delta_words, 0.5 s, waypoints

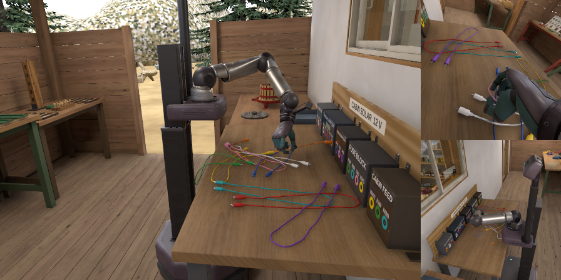R 308 454 1139, 23 94 -25, -74 0 -68, 7, tips 17 31 106, 18 63 108, 6 43 74, -10 40 66, -21 39 60. Base. Camera 1309, -2 32 95, 100 5 0

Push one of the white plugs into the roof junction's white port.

R right 9 down 27 near 10 tipaway 0 open 4t500497500i499502500m500500500r500500500l501500499 B500500500
